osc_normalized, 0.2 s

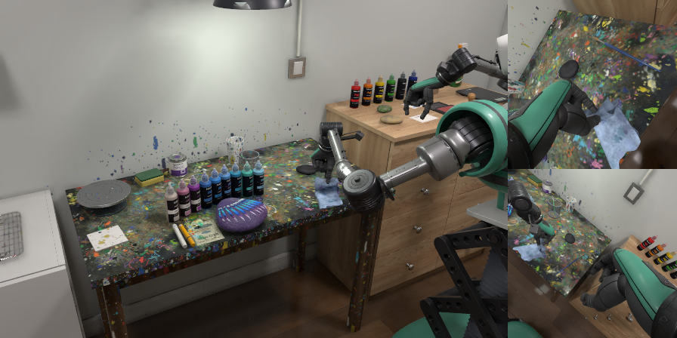R 401 43 307, -5 17 -98, 97 26 0, 25, tips 15 19 124, 15 75 126, 6 44 74, -10 40 66, -21 39 60. L 509 306 64, -23 10 -97, -88 39 25, 0, tips 15 -37 123, 17 -54 124, 7 -45 63, -10 -43 56, -22 -41 51. Camera -598 1181 812, 79 -41 -45, -46 -89 0

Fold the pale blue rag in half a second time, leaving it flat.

[0.000, 0.001, 0.000, 0.000, 0.000, 0.000, 0.47, 0.000, 0.000, 0.000, 0.000, 0.000, 0.000, 0.000, 0.000, 0.000, 0.000, 0.000, 0.000, 0.000, 0.000, 0.000, -0.138, 0.072, -0.094, 0.031, 0.073, 0.001, 1.00, 0.000, 0.000, 0.000, 0.000, 0.000, 0.000, 0.000, 0.000, 0.000, 0.000, 0.000, 0.000, 0.000, 0.000, 0.000]
